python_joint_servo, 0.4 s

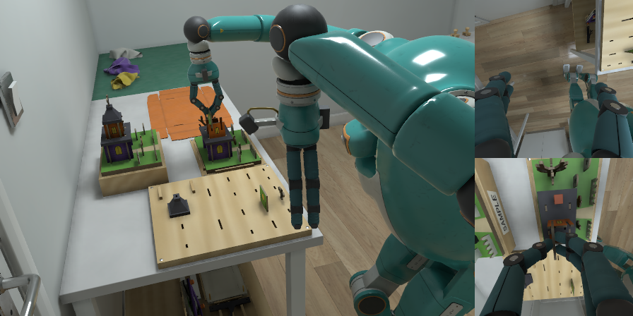R joints 93 76 -57 91 -84 101 24, 524 -326 158, -3 0 -100, -97 -23 3, 0, tips 0 -8 145, 12 8 147, -12 8 146. L joints 92 101 -34 127 -57 107 -32, 329 308 272, 0 0 -100, 0 -100 0, 126, tips 0 75 145, 12 -74 147, -12 -74 147. Torso joints 426. Base. Camera 392 857 631, 4 -88 -48, -100 -1 -7
right.servo_j([1.631, 1.333, -0.996, 1.588, -1.463, 1.756, 0.427])
right.gripper.move(0.000)
right.move_thumb(0.000, -0.008, 0.145)
right.move_index(0.012, 0.008, 0.147)
right.move_middle(-0.012, 0.008, 0.146)
left.servo_j([1.599, 1.757, -0.596, 2.208, -1.001, 1.870, -0.552])
left.gripper.move(0.126)
left.move_thumb(0.000, 0.075, 0.145)
left.move_index(0.012, -0.074, 0.147)
left.move_middle(-0.012, -0.074, 0.147)
torso.move(0.426)
base.move(0.000, 0.000, 0.000)

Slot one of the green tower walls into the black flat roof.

right.servo_j([1.604, 1.333, -0.999, 1.595, -1.475, 1.725, 0.425])
right.move_thumb(0.000, 0.001, 0.142)
right.move_index(0.012, 0.001, 0.144)
right.move_middle(-0.012, 0.003, 0.144)
